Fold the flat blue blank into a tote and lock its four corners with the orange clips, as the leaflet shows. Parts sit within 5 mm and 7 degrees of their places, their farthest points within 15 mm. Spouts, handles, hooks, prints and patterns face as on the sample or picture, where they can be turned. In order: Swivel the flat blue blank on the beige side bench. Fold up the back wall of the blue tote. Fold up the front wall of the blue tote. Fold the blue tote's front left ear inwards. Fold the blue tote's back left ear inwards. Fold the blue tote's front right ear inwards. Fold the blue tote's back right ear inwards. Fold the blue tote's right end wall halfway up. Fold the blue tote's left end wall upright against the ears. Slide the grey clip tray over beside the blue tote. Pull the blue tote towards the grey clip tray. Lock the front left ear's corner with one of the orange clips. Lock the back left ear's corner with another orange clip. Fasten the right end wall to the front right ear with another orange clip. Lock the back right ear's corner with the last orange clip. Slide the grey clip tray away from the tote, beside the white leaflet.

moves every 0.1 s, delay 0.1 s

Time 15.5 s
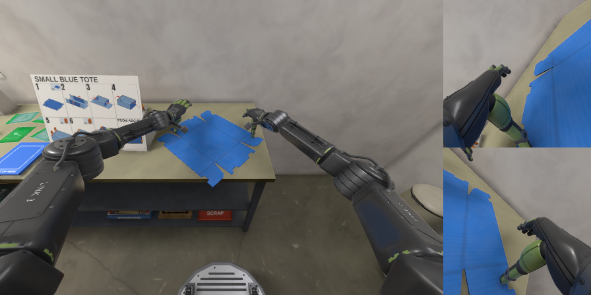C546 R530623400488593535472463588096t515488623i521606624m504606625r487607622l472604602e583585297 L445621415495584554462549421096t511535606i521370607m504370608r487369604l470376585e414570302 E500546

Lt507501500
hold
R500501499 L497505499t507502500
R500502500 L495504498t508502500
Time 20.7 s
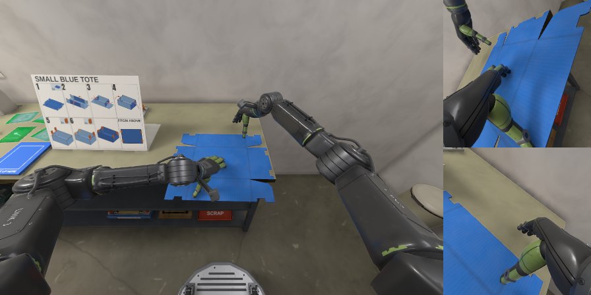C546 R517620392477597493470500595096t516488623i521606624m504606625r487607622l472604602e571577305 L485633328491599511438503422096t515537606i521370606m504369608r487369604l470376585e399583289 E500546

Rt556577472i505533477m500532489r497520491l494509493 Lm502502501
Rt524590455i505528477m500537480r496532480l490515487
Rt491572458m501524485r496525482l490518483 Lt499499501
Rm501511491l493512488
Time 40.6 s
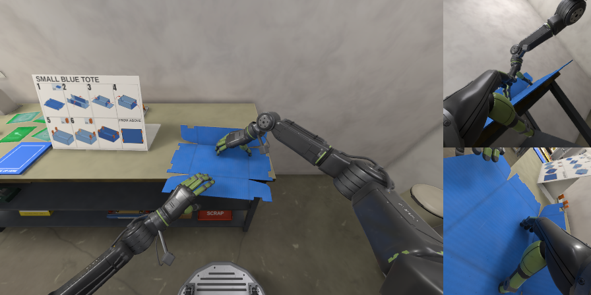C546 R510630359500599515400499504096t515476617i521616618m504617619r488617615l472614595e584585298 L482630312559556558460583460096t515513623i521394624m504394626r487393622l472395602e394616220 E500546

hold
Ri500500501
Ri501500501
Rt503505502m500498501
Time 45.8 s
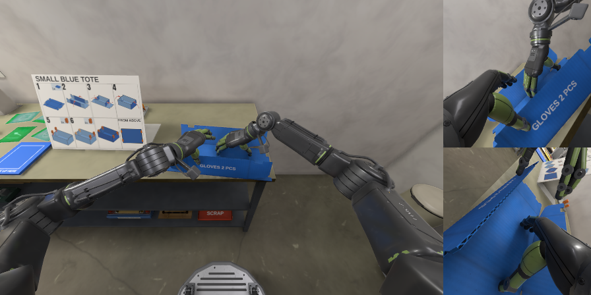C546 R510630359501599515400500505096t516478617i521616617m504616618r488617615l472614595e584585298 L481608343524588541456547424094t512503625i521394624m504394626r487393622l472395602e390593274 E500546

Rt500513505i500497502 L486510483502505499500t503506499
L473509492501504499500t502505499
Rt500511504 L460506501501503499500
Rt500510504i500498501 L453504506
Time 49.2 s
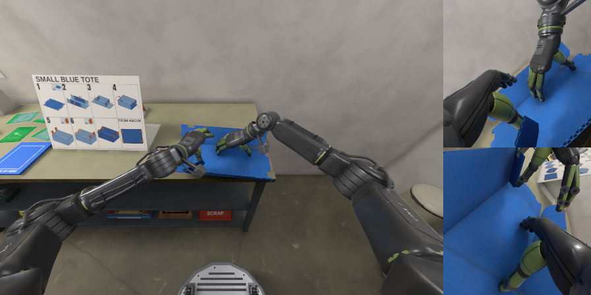C546 R510630359501599515400500504096t515478618i520615618m504616619r488617615l472614595e583585298 L479613354521586547465552422096t516515621i521394624m504394626r487393622l472395602e395598275 E500546

L475499512502500499500
L472497503503500498500t500498502
L472495500504502499500t499496503
L477494506503506500500
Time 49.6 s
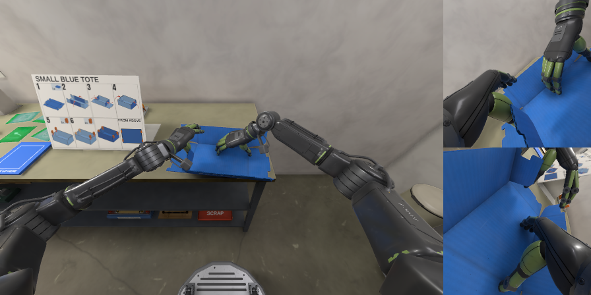C546 R510630359501599515400500504096t516478618i520615618m504616619r488617615l472614595e583585298 L468612359523584549466554423096t516516621i521394624m504394626r487393622l472395602e388594271 E500546

L483495515500510500500
L488496521499512501500
L492496523498513501500
L495497518498511501500
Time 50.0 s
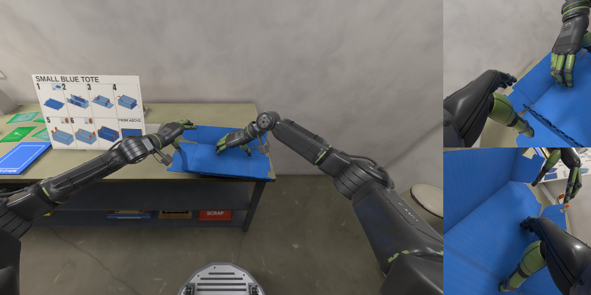C546 R510630359501599515400500504096t515478618i520615618m504616619r488617615l472614595e584585298 L460610364529583547456555429096t515513623i521394624m504394626r487393622l472395602e382583271 E500546

L498497511499506500500
L498498507499504500500
L503499506499504500500e504470513
L509500505500504499500e509462519
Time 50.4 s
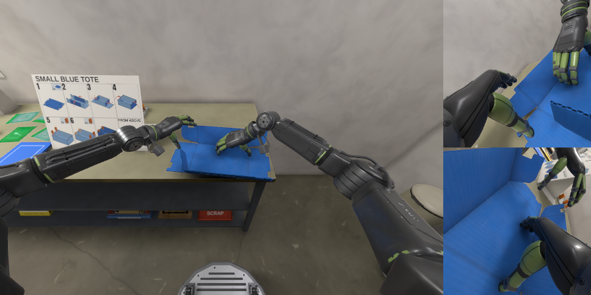C546 R510630359501599515400500504096t515478618i520615618m504616619r488617615l472614595e584585298 L458609370534584542448554434096t515513623i521394624m504394626r487393622l472395602e382569278 E500546

Re500505498 L505502505499504500500e514453520
L492499506499503502500e515449516
L488497508500502502500
L494499507499503501500
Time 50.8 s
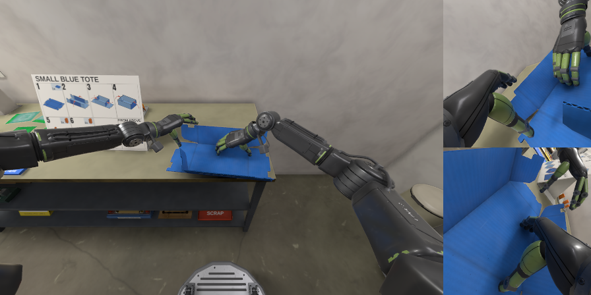C546 R510630359501599515400500504096t516478618i520615618m504616619r488617615l472614595e583585298 L458609373536584540444554437096t515513623i521394624m504394626r487393622l472395602e387550285 E500546

L497500507499503501500
L495498517499505501500
L493498530498507501500e535489524
L495497540498505501500e535505525
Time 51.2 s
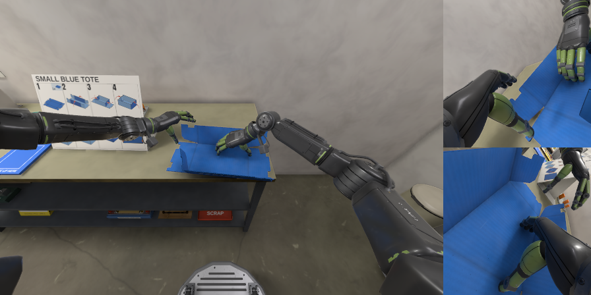C546 R510630359501599515400500504096t515478618i520615618m504616619r488617615l472614595e584585298 L455608378537585538441553440096t515513623i521394624m504394626r487393622l472395602e395540291 E500546

L497499544499501501500e531519522
L501500542e529527519
L505503536500498500500e529531517
L516512521500500500500e523531511
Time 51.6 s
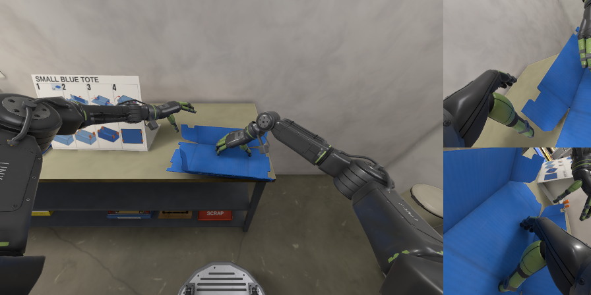C546 R510630359501599515400500504096t516478618i521615618m504616619r488617615l472614595e584585298 L454607395538586535437551442096t515513623i521394624m504394626r487393622l472395602e409546301 E500546

Re499505498 L528519504500502500500e512526506
L525515490501502500500e495513498
L515505481
L505496475t501500500
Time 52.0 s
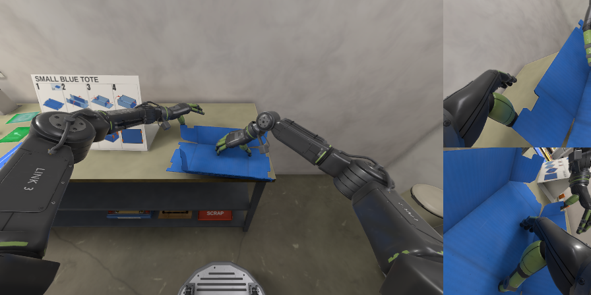C546 R510630359501599515400500504096t516478618i521615618m504616619r488617615l472614595e583585298 L463614398538586533436551443096t514513623i521394624m504394626r487393622l472395602e415556303 E500546

L501492470500499499500
L501493469500498499500
L505495469500497500500t501499500
L513497471500497500500
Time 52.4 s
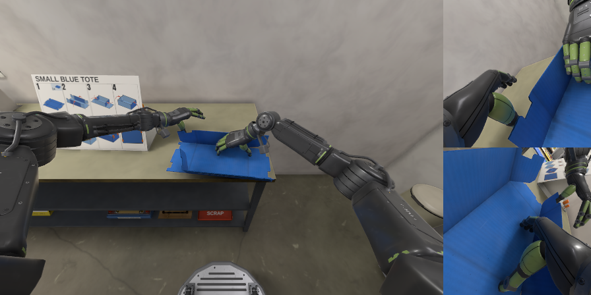C546 R510630359501599515400500504096t516478618i520615618m504616619r488617615l472614595e584585298 L464612387538585535437552442096t515512623i521394624m504394626r487393622l472395602e402552297 E500546

L520498475500498500500
L526500481500498500500
L530500488500497500500
L531499497499496500500t503500500
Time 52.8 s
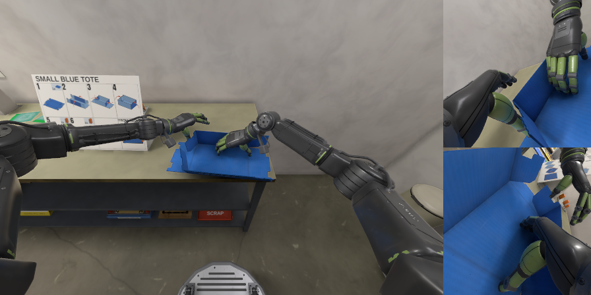C546 R510630359501599515400500504096t516478618i520615618m504616619r488617615l472614595e584585298 L472612376537586537439552440096t514512623i521394624m504394626r487393622l472395602e395555292 E500546

L530499504499497500500
L527500509500498500500
L523501512501498500500t502499500
L514501509500498500500t501501500
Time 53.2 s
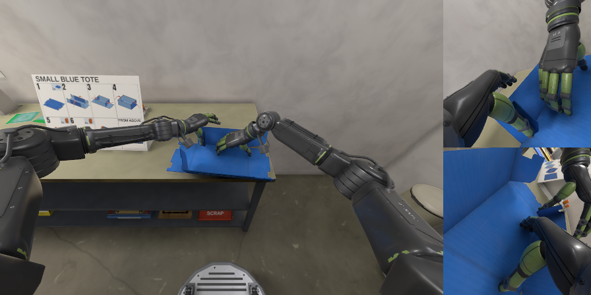C546 R510630359501599515400500504096t516478618i520615618m504616619r488617615l472614595e583585298 L484612377535586537441551437096t515513622i521394624m504394626r487393622l472395602e400559296 E500546

L505500504t501502499
Lt500502499
L500500499
L493501494
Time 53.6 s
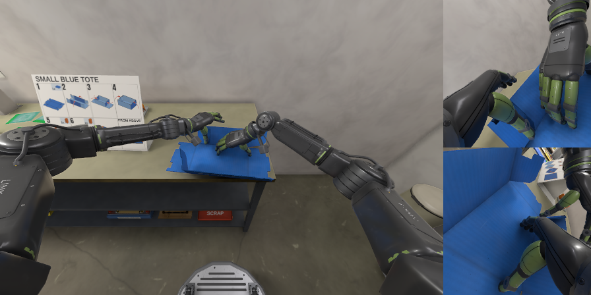C546 R510630359501599515400500504096t516478618i520615618m504616619r488617615l472614595e583585298 L487612380534586538443551436096t516516621i521394624m504394626r487393622l472395602e404560298 E500546

L484503489
L479503487t499500500
L478502488501500499500
L477499494502500498500t499499500
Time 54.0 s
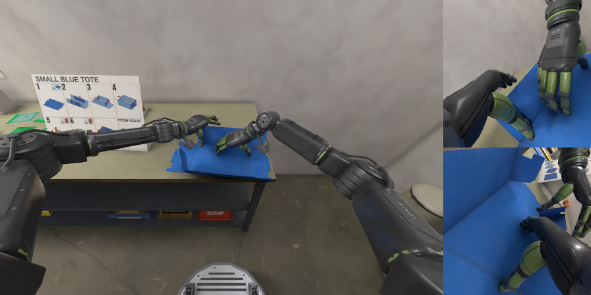C546 R510630359501599515400500504096t516478618i520615618m504616619r488617615l472614595e583585298 L481613376534586538443551436096t516516620i521394624m504394626r487393622l472395602e398562295 E500546

L476497500502500498500t500497502
R503504499 L476495505503500497500t500496503
R503497499 L476495508503500497500
R502495499 L484497505502500498500
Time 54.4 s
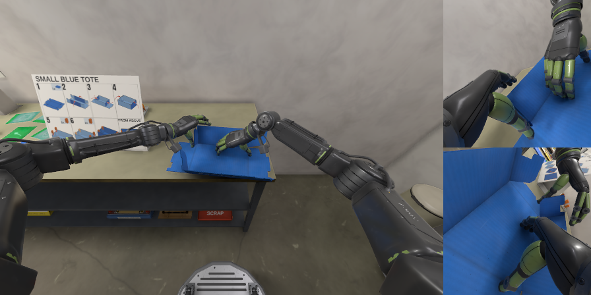C546 R510630359501599514400500504096t515479618i520615618m504616619r488617615l472614595e584585298 L471612375537583541444555438096t515513622i521394624m504394626r487393622l472395602e391563289 E500546

hold
Rt500493497i501502500m500501500 L500498498
R500498498t500491496
Rt500490495
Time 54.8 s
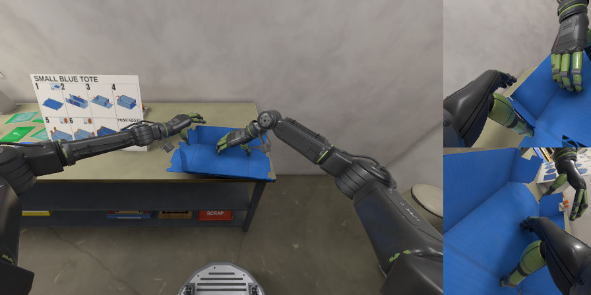C546 R511629358500599514400500504096t515484620i521615618m504615619r488617615l472614595e584584297 L467611376539582542445557439096t515512623i521394624m504394626r487393622l472395602e389563286 E500546

Rt500497498
Rt500501500 L501499499
Rt502502501 L501499498
Rt501501501
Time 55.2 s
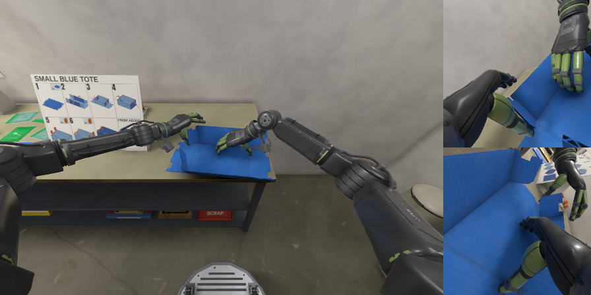C546 R511629358500599514400499504096t515476617i521616618m504616619r488617615l472614595e584584297 L467611376539582543445557439096t515512623i521394624m504394626r487393622l472395602e389563286 E500546

Rt499500500
Rt499500500
hold
R503495498500502503500t500508505i500491506m500491506r500491506l500491507 L502499497500503501500t500507496i500490494m500490494r500492495l500491493
R509486497500505509500t500507504i500495503m500499500r500494504l500494504 L504499492499510501500t500510494
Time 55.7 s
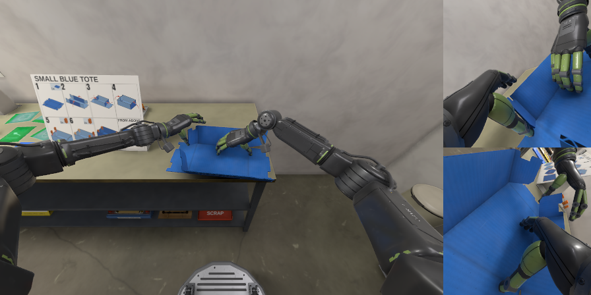C546 R511629358500599514400499504096t515477617i521616618m504616619r488617615l472614595e584584297 L467611376539582542445557439096t515512623i521394624m504394626r487393622l472395602e389563286 E500546

R514479496500508514500t500512503i499493502m500497500r500494504l500495504 L505499488499516502500r500492495
R516476495500510516500t500505502i500494502m500495502r500496502l500497502 L505499486499518503500t500505497r500496498l499496497
R515476495500510516500t500510503i500492503m500496502 L504500486499518503500
R514477495500509516500t500520505i500487505m500494503 L504500487499518502500l499497498
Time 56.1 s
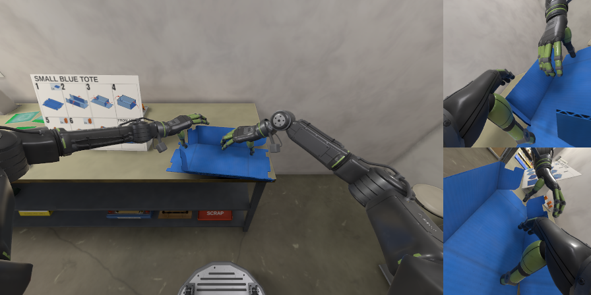C546 R515621357484598515403482515096t515488622i521608623m504612621r488610620l472607600e593586291 L469611372544583533433555451096t515522617i521385618m504384620r487384616l473389598e392554289 E500546

R514477495500509516500t500499500i500500501m500499501 L504500487498518502500
R514477495499510517500t500501500i500499500m500498501 L505500487498518502500
R516479494500510515500t500489497i500506498m500498501r500498500l500499501 L505499487499518502500e513501509
R519485489500512512500t500494498i500503499m500499501r500499500l500499500 L505501487499518503500e514505510
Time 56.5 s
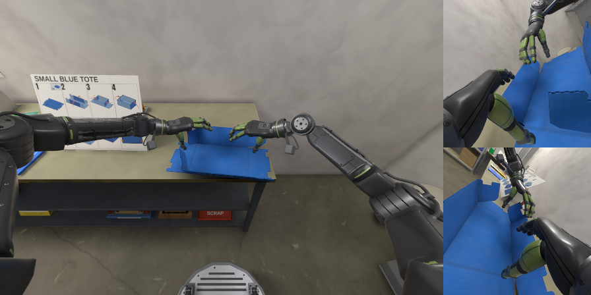C546 R520611355463591518413459529096t515494625i521602625m504607624r488607621l472605602e602589282 L471612366548585519420552470096t515522617i521384618m504384620r487383616l472386595e398549294 E500546

R522491482500514508500i500503499 L505503488499516504500e515504510
R526499474500516504500r500501500e534488461 L507504489500513507500e515501509
R527503469500518501500 L508507490502510511500e513497508
R521503466500517500500 L509509492503507514500e512494506
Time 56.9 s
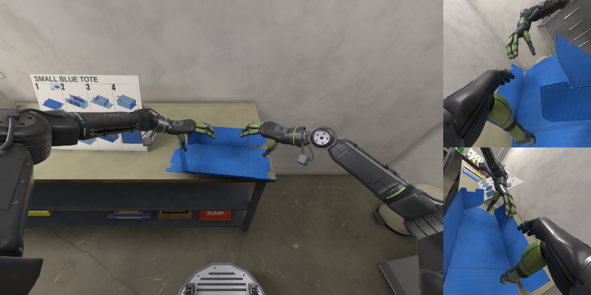C546 R529607349456586527427449545096t515489623i521605624m504606625r488606621l473601604e615588268 L473614360545589507412546490096t515522617i521384618m504384620r487383616l472386595e403550297 E500546

R513503463500516500500e519492462 L509512493504505515500e512493506
R508503462499516500500e510505462 L508514494504504515500e513493506
R505501463499516500500e505510464 L508513495504504514500e515491506
R500504468499516500500 L508514494505504515500e517490507
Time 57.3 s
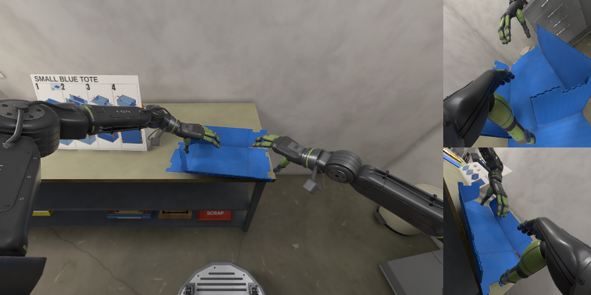C546 R537609334465586537441449562096t515488623i521606624m504606625r488607621l473601604e624583251 L476619358526596508403526500096t515522617i521384618m504384620r487383616l472386595e407546300 E500546

R495509474500517500500 L509515494505504516500e519491507
R484515491500517500500 L507514495504504513500e516497506
R473521509500515499500 L504513497502502507500e508504503
R475516513500509499500 L501513498501501503500e504509503
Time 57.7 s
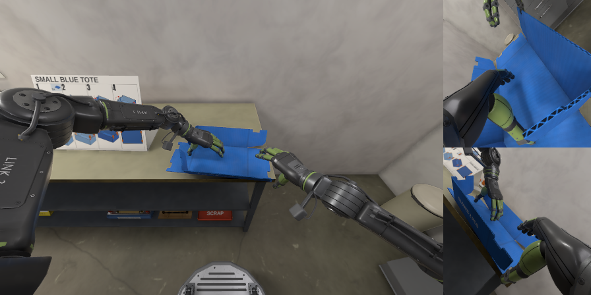C546 R535612325474585545459448575096t515488623i521606624m504606625r488607621l473601604e618599241 L479626357505599513400504506096t515522617i521384618m504384620r487383616l472386595e414543303 E500546

R487506505 L499512500
L499510498
R501500499500500500500
hold
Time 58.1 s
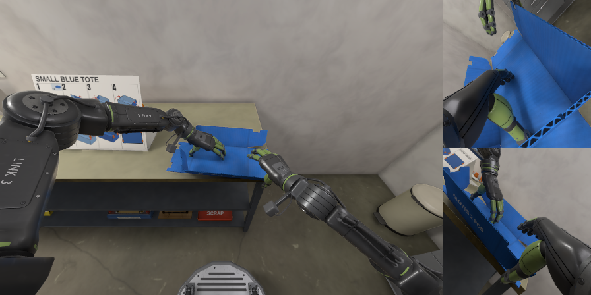C546 R529616328479586547465448578096t515488623i521606624m504606625r488607621l473601604e608611245 L480628357502599515400501507096t515523617i521384618m504384619r487383616l472386595e416545304 E500546

Lm500499501
hold
hold
R499499501
R499500502
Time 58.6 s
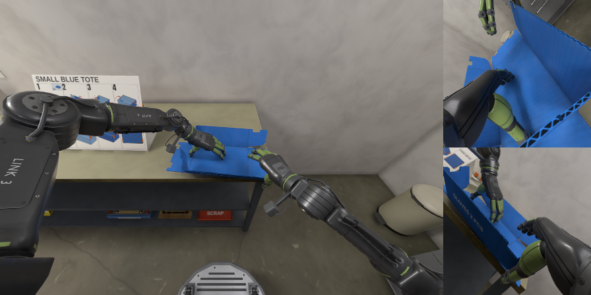C546 R529616329479586547465448578096t515488623i521606624m504606625r488607621l473601604e608611245 L480628357503599515400502507096t515523617i521384618m504384619r487383616l472386595e416545304 E500546

Lt499499501m499499502
hold
hold
Lm499498501
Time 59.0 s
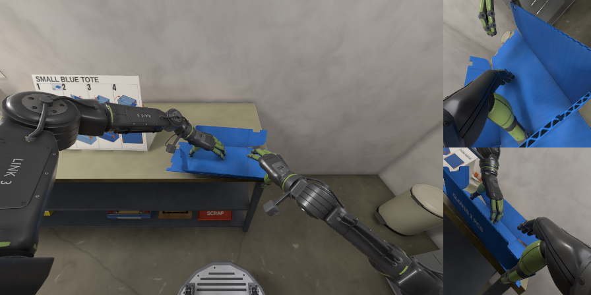C546 R529617329479586547465448578096t515488623i521606624m504606625r488607621l473601604e607611245 L480628357503599515400502507096t515523617i521384618m504385620r487383616l472386595e415545304 E500546

Lt500498501
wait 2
Lt500497501m500499501
Lt500496501m501500501
Lm501501501
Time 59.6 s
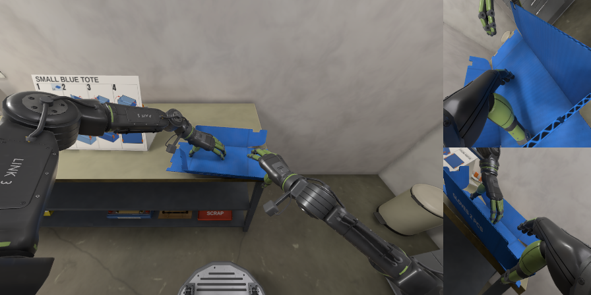C546 R529617329479586547465448578096t515488623i521606624m504606625r488607621l473602604e607611245 L480628357503599515400502507096t515524617i521384618m503381619r487383616l472386595e415545304 E500546

Lm501502501
Lm501504501
Lt500496501
R501496509500501500500 Lm501505501
R503490520 L498508499t501496502m502506502
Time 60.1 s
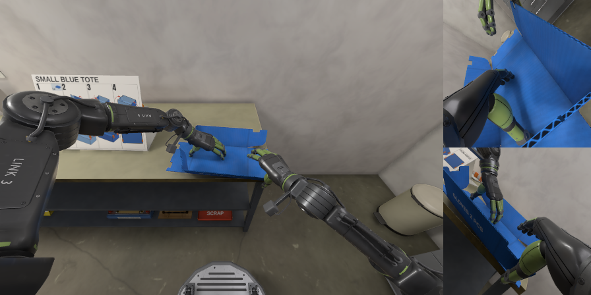C546 R529616329479586547465448578096t515488623i521606624m504606625r488607621l473602604e607611245 L480629357502599515400501507096t515523617i521384618m503380618r487383616l472386595e416545304 E500546

R504488528500502500500 L498507499499500499500t500496501
R503489529500502500500 Lm502507503
R499493529500503500500 Li500502501m501507503
R494496529500504500500 Lm501508502
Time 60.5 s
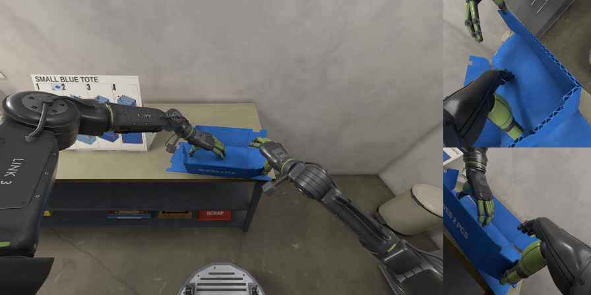C546 R530612340480586547468449579096t516486622i521606624m504606625r488607621l472602604e605610253 L480628357502599515400502507096t516522617i521383618m504381619r487383616l472386595e415545304 E500546

R487498527500505500500
R482499524500505499500t499502501 Lm501509503
R476500517501505499500t499503501 Lt500497502i499501501
R472500510501506500500t500504501 Lt502498502m500508503
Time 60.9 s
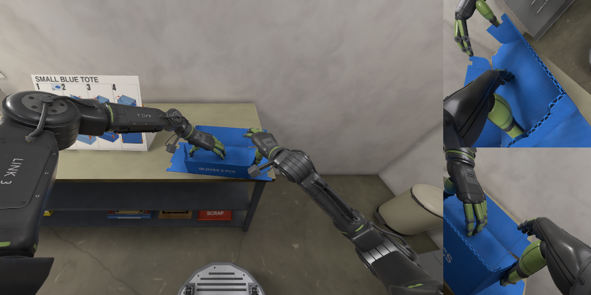C546 R525612352484586548473449582096t514485622i521606624m504606625r488607621l472602603e595613264 L480628357502599515400502507096t516522617i521384618m505382619r487383616l472386595e415545304 E500546

R470501502500506500500 Lt503498501m500509502
R471500495500505500500t502502500 Li500501500m500508502
R475500490500504500500t502502500
R478501488500504500500t502502500e480508500 Lt502497501
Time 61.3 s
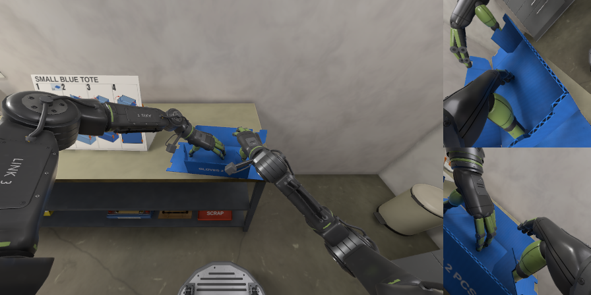C546 R513612352488586550480449583096t514490623i521606624m504606625r488607621l472602603e580619269 L480628357503599515400502507096t517522617i521385619m504384619r487383616l472386595e416545304 E500546

R486501491t502503501 L498508497
R494500496
R499500498 Li501500500
R501500499t502501500
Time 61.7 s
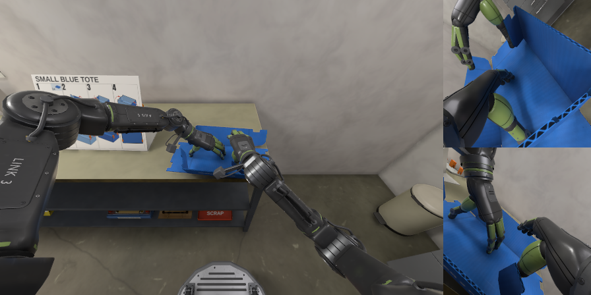C546 R508613349489586550482449584096t515493624i521606624m504606625r488607621l472603603e575621269 L480628357503599515400501507096t517522617i521385619m504384619r487383616l472386595e416545304 E500546

R509501506 Lm500506502
R519502514
R526502515501500500500 Lt501498501
R528500511502500501500t500499500 Li500499499
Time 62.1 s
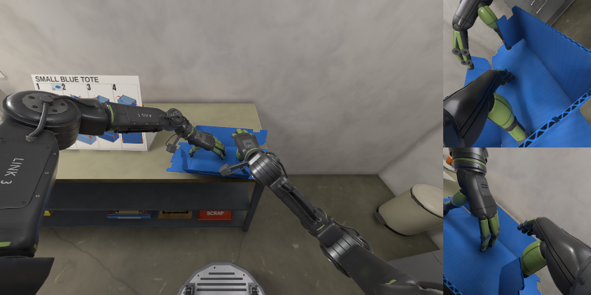C546 R513613352489586550482449584096t517494623i521606624m504606625r488607621l472603603e578620269 L480628357502599515400501507096t517522617i521385618m504384619r487383616l472386595e416545304 E500546

R528498502503500501500t499496500
R529495493505500501500t499495500
R527493495504497500500t499496500
R524493506501491500500 Li500500501m500505503
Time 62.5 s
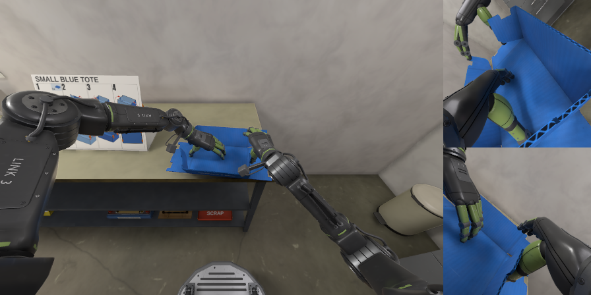C546 R526612353488583554482444581096t516489623i521606624m504606625r488607621l472603603e588618263 L480628357503599515400502507096t517522617i521384618m504385619r487383616l472386595e416545304 E500546

R522493518499486499500 Lt501498502
R520493526498484499500 Lt500498501m501504502
R519493529498483499500 Lm501504502
R518493529497483500500
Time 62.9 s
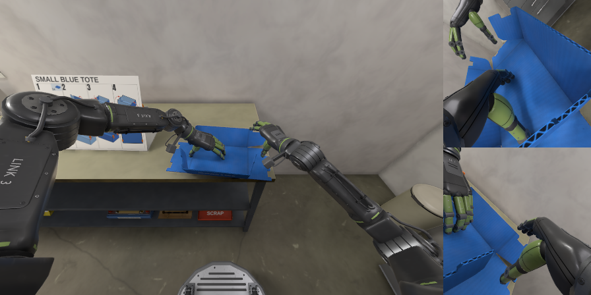C546 R534610361478584549464446576096t516488623i521606624m504606625r488607621l472603603e603606265 L480628357503599515400502507096t516523617i521384618m504385620r487383616l472386595e415545304 E500546

R517494531498484500500 Lt500496502m501503502
R516495533499486500500e504469524
R514496536499487500500e489486526 Lm501502501
R511497541500487500500e474497532 Lt499496502
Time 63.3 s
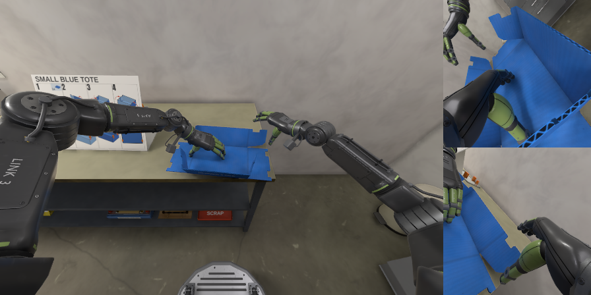C546 R541609375468586540447449568096t516488623i521606624m504606625r488607621l472603603e609589275 L480628357503599515400502507096t516523617i521384619m504385620r487383616l472386595e415545303 E500546

R505498541501487500500
R493506531501488500500 Lt499495502m501501501
R481514518501491500500
R473517504501494499500 Lm500500501
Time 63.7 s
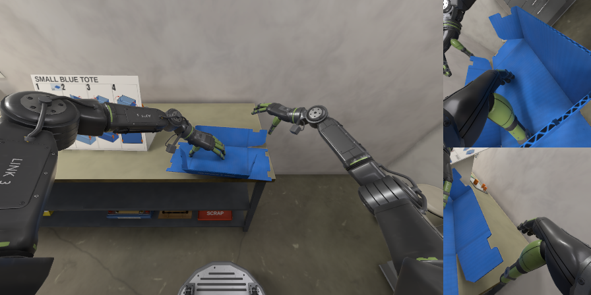C546 R541610389460586533436448556096t516488623i521606624m504606625r488607621l472603603e596588288 L480628357503599515400502506096t516523617i521384619m504385620r487383616l472386595e415545303 E500546

R473514493500497499500
R482504481500500499500 Lt498495501
R491495472500503500500
R494491468500506500500t500499500 Lm500500501
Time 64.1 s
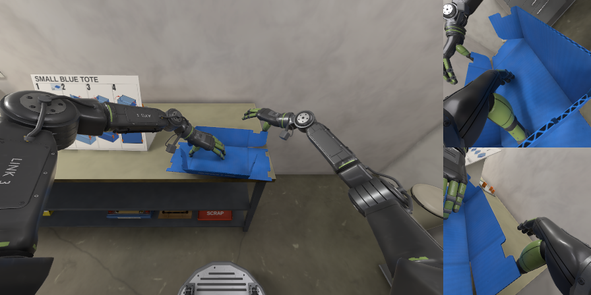C546 R532614385460586533433449554096t515488623i521606624m504606625r488607621l472603603e592591289 L480628357503599515400502506096t516523617i521384618m504384620r487383616l472386595e415545303 E500546

R490494469500508500500 L499508498499501500500m500501500
R482498472500509500500
R474499477499509501500
R469500486499510501500
